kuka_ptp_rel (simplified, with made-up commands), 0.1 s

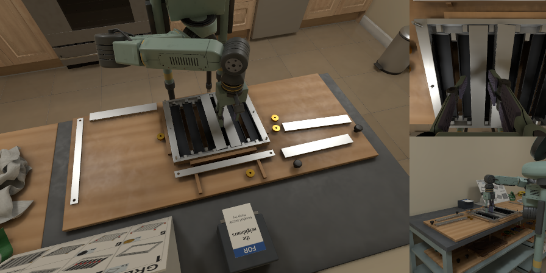R joints 65 110 -68 125 -61 96 65, 576 20 941, 0 0 -100, 0 -100 0, 43. Torso joints 583. Base. Camera 1026 -164 1556, -54 12 -84, 24 97 -1

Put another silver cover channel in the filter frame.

PTP_REL {A1 -2.19, A2 0.86, A3 0.76, A4 -1.54, A5 0.92, A6 0.86, A7 -1.66}
